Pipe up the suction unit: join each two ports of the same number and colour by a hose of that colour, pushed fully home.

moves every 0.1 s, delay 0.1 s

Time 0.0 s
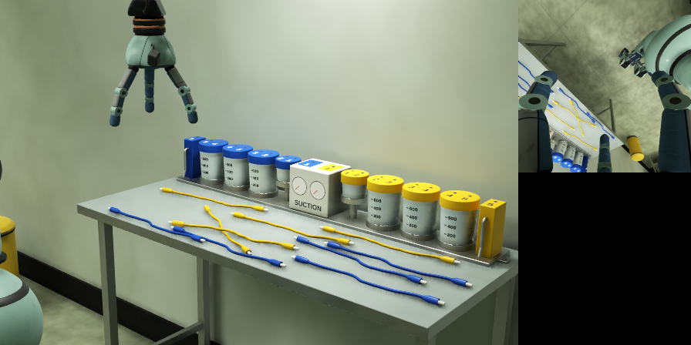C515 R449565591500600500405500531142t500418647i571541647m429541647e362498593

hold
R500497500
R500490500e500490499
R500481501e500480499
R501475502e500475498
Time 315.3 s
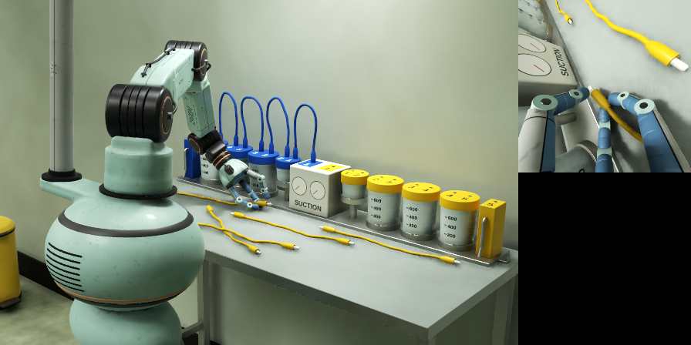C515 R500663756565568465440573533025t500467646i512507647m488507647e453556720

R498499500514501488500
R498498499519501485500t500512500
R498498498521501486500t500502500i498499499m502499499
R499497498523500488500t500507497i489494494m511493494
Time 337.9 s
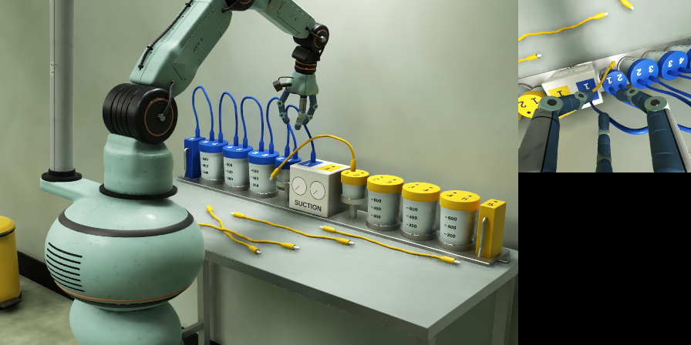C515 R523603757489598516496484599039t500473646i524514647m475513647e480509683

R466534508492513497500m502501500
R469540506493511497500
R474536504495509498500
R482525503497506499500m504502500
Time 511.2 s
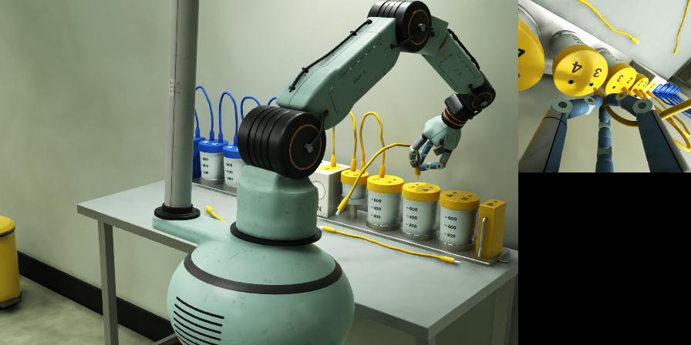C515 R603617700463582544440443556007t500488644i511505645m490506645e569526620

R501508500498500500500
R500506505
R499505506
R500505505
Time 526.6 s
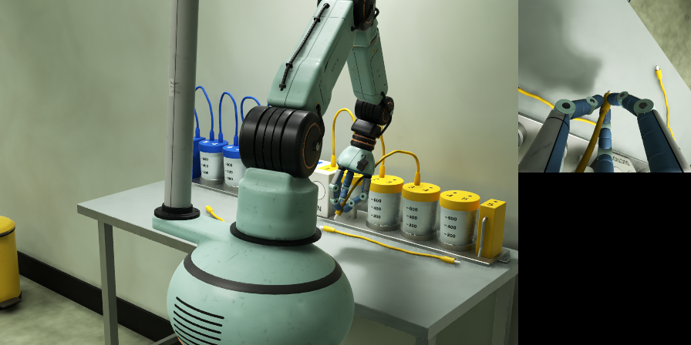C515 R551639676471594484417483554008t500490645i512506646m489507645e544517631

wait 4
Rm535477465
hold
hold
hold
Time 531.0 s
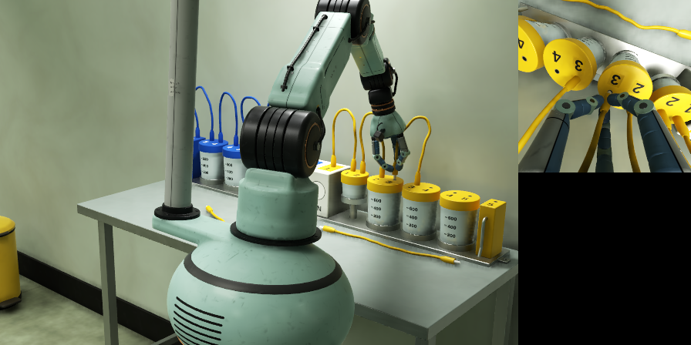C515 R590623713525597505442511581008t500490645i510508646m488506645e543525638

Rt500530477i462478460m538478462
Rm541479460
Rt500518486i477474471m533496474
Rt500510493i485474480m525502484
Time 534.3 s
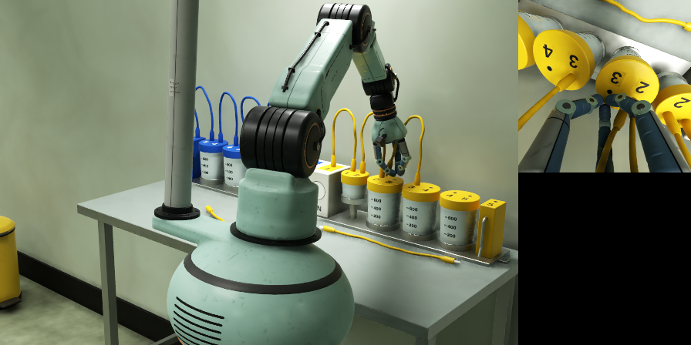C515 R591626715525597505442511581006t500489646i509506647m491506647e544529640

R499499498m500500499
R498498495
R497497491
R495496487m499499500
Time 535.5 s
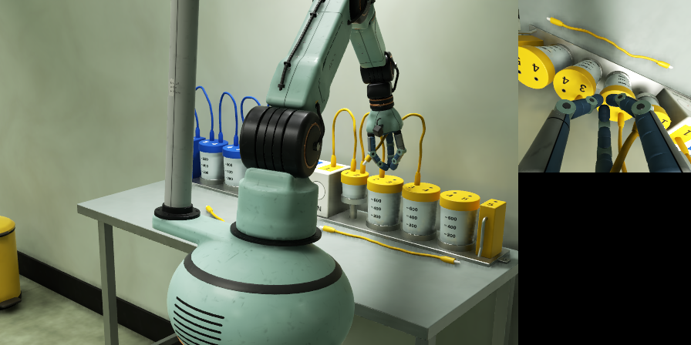C515 R582617698515599503434508575006t500489646i509506647m490505646e541511628

R487494484497495506500
R485497484497494506500
R484501485497494506500
R483502486498494506500
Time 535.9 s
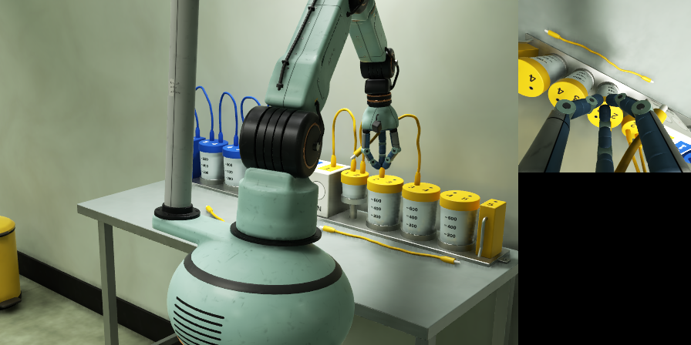C515 R575616691507600501427505569006t500489646i509506647m491506646e540507624

R485503488498495506500
R489502491498497505500
R493502495499498503500
R497501498
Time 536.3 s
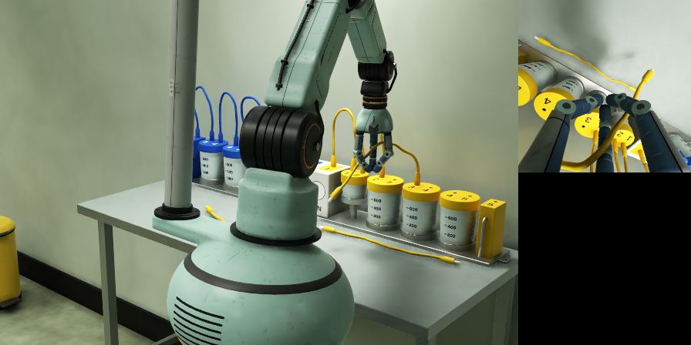C515 R570617687500600499423501564006t500489646i509506647m491506646e539505623

R499500499
hold
hold
hold
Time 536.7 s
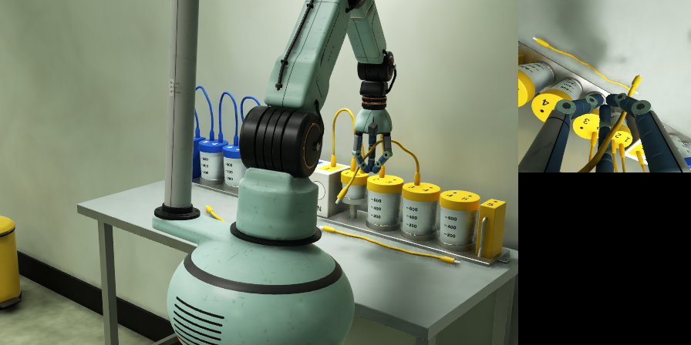C515 R569617687500600499423501564006t500489646i509506647m491506646e539505622

hold
hold
hold
hold
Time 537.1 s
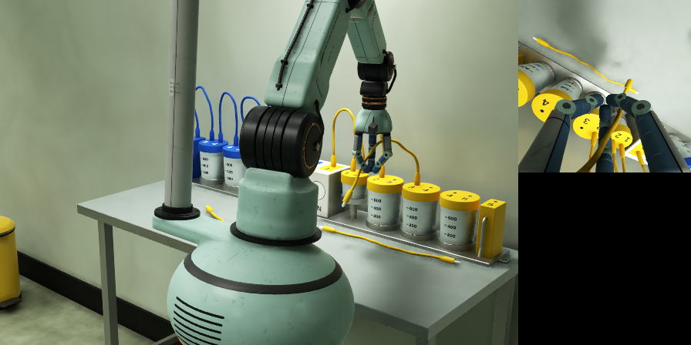C515 R569617687500600499423501564006t500489646i509506647m491506646e539505622

hold
hold
hold
R499500500t500499500i502501500m498500500
R497501501t500487500i512506500m488506500
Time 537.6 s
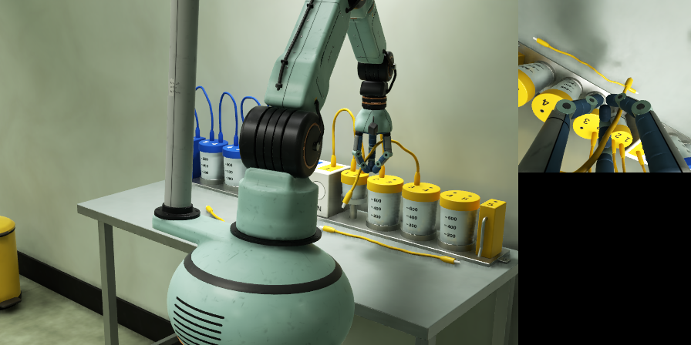C515 R569617687500600499423501564006t500489646i509506647m491506646e539505622

R495501503500501500500t500484500i514508500m486508500
R492502504500503500500
R489504504500504499500
R487507504501504499500
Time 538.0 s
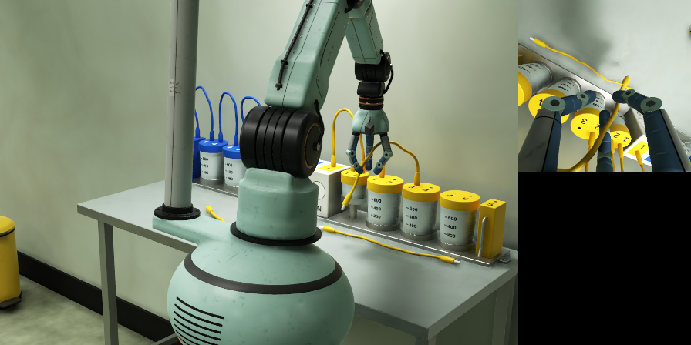C515 R567617688500600499425501566035t500474646i522513647m478513646e537505624

R485510504501505499500
R486513502501505499500
R488515501501505499500
R489516500501505500500
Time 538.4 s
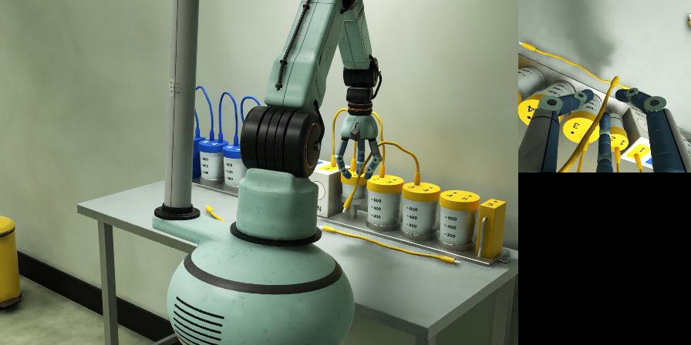C515 R561622690502600500430501571038t500473646i523514647m477514646e535506626

R490517499501504500500
R494518499
R497518500500501500500
R499516500
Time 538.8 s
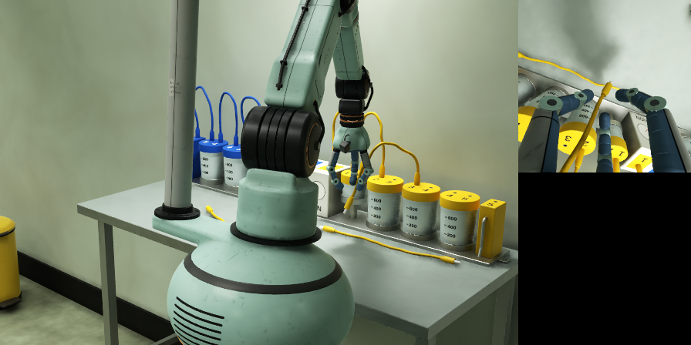C515 R557630689502600501434501575038t500473646i523514647m477514646e535509629

R500511500
R500505500
R500502500
hold
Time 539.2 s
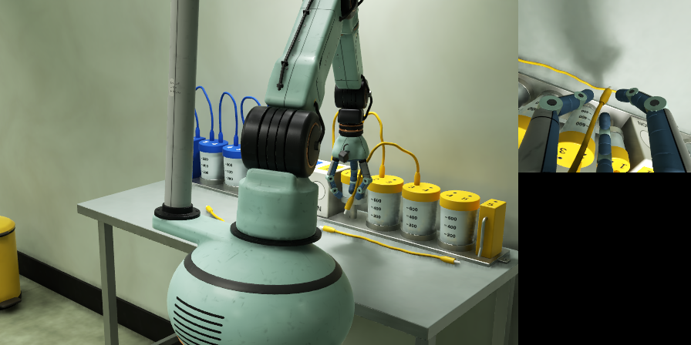C515 R557634690502600501434501575038t500473646i523514647m477514646e536511630

hold
hold
R500503500501501498500
R500507501501501496500
R500510502501501494500
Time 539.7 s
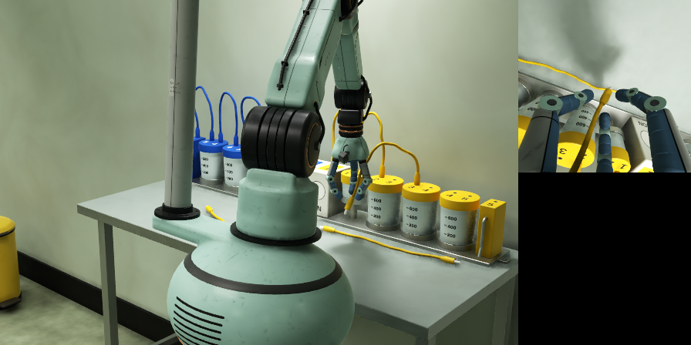C515 R557635690504600502435502576038t500473646i523514647m477514646e535511631

R501511502502502494500
R500509502502502495500
R500505501501501496500
R500503501501500498500
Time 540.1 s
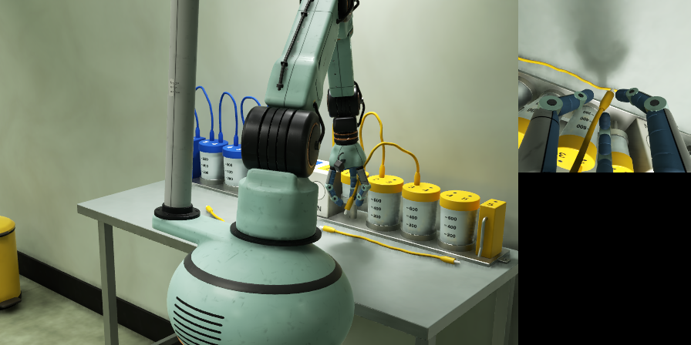C515 R558639691512599503437505577038t500473646i523514647m477514646e533512632

hold
hold
hold
hold
R501501500500499500500t500512500i489494500m509494500
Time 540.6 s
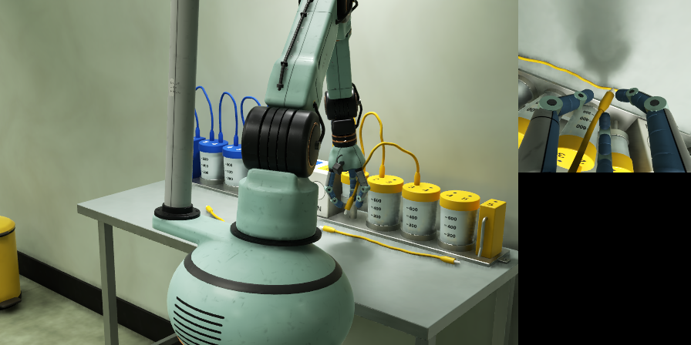C515 R558640691513599504436505577038t500473646i523514647m477514646e533513633

R501502501499498501500
R501502501499499502500t500512500i489493500m510494500
Rt500504498i494496497m505497498
R500500500500500502500t500516492i479488487m520489488
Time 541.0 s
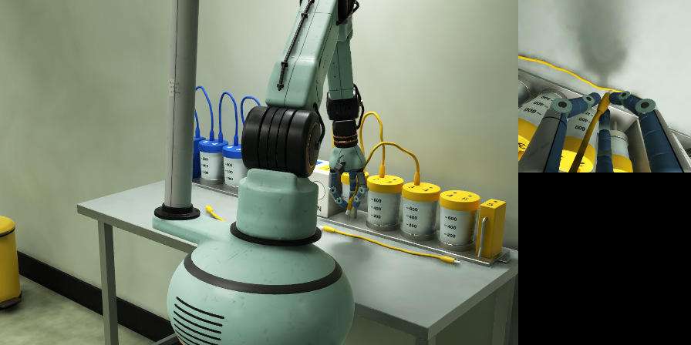C515 R558640691511599503435505576014t500485646i513507647m486508646e534513633

R500500500499500503500t500529481i465480469m534480471
R501500500498500506500t500536472i460477456m541477457
R502500501498500509500i461477458m540477458
R502500501499500508500t500534473
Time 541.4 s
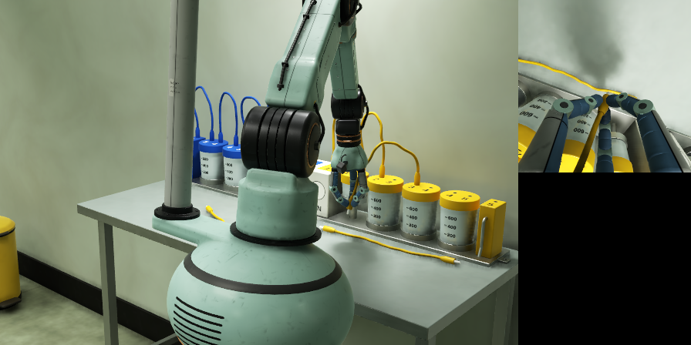C515 R558640691503600501435501576008t500489644i509506645m489508645e537515633

Rt500533474m539476458
R500500500500500502500
hold
hold
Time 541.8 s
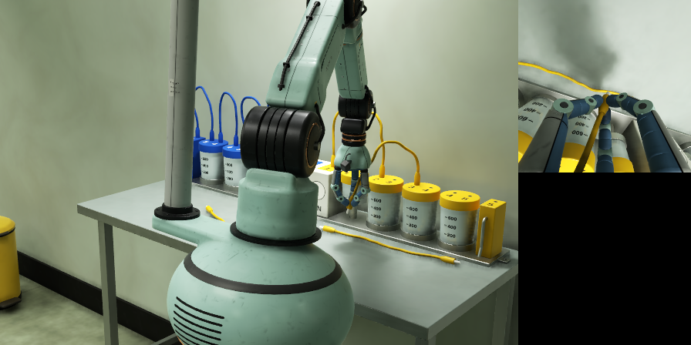C515 R558640691499600501435498576008t500489644i509506645m489507645e538515633

R504488501500501498500
R507475503500501495500
R510465506501501494500
R514461508502502493500
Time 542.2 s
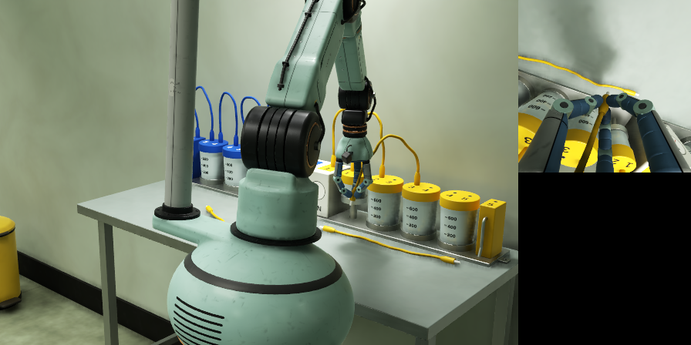C515 R561631692505600502436502577008t500489644i509506645m489507645e536511630

R520462513502503491500
R525468517501503490500
R529478521501502491500
R533486525502502492500
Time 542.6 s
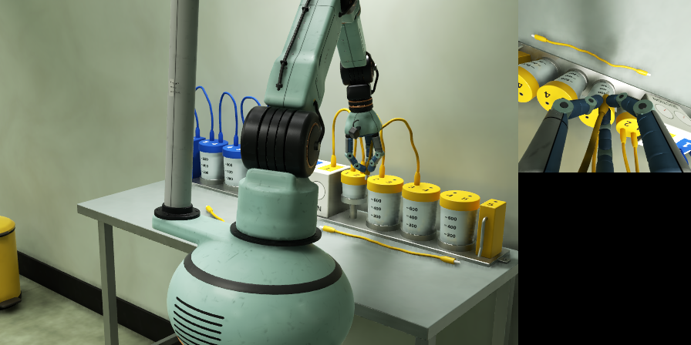C515 R572617699518598504440508579008t500489644i509506645m489507645e536509628

R535497527502502493500
R534505528501502494500
R527508523500501496500
R518507516501500497500m539475458
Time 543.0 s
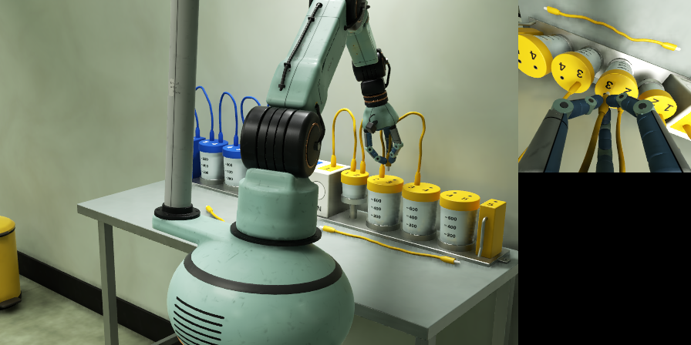C515 R586617710526597504442512581008t500489644i509506645m489507645e540519635

R509503508
R503501503
R501500500
hold
hold
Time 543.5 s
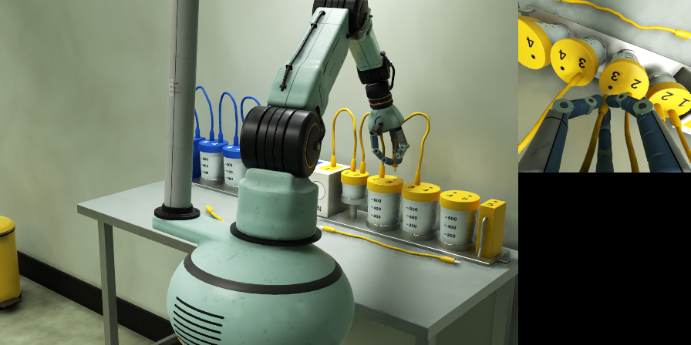C515 R589618712527596505442512581008t500489644i509506645m488507645e541521636

hold
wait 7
R499503500500500501500
R498506499i462477459m539474457
R498507498499500501500
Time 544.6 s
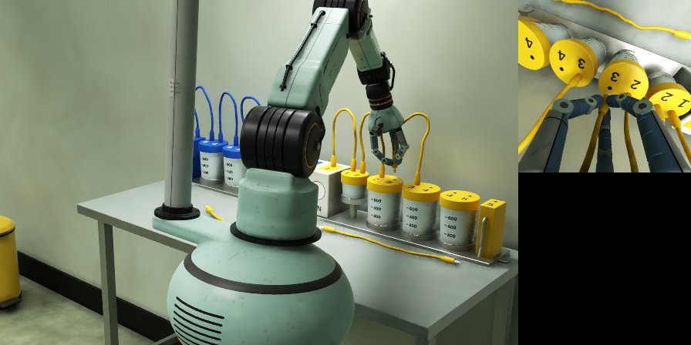C515 R588619712527596505442512581008t500489644i509506645m488507645e542522637

R498506498499500502500
R500506500
R503507502
R503507504
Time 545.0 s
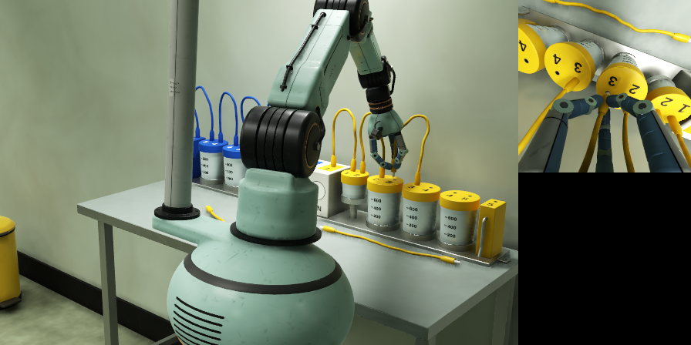C515 R588622712525597504442511581008t500489644i509506645m488507645e542523637

R503506504
R503505504
R503505503
hold
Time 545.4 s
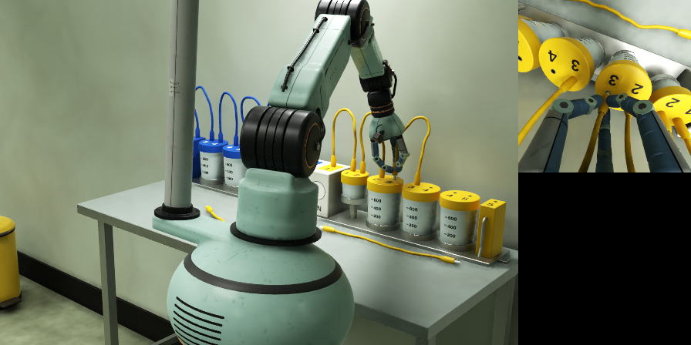C515 R589625714525597504442512581008t500489644i509506645m488507645e543526639

hold
hold
R500502500
R499504499
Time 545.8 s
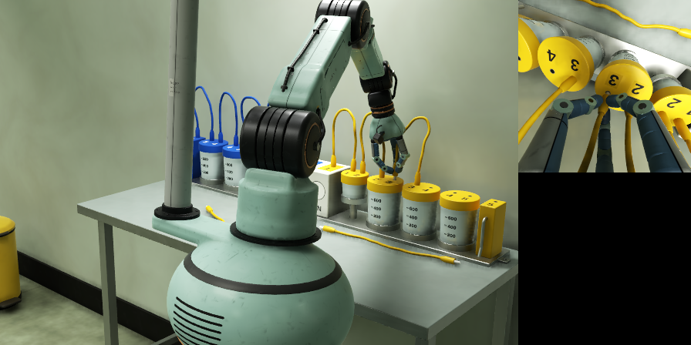C515 R589625714525597504442512581008t500489644i509506645m488507645e543526639

R499505499t499533474i463477460
hold
hold
R500504499i462477457m540477458
R500506499
